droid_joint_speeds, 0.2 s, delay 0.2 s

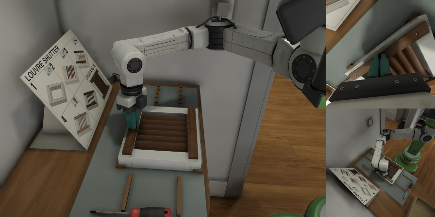R joints 69 84 -94 94 -97 86 58, 780 -164 72, 0 0 -100, -53 -85 0, 8. Torso joints 365. Base. Camera 706 558 617, -3 -83 -56, -100 2 2

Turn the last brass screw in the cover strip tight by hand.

[0.01, -0.06, 0.06, 0.00, -0.06, 0.07, 2.07, 1.00, 0.001, 0.000, 0.000, 0.00]
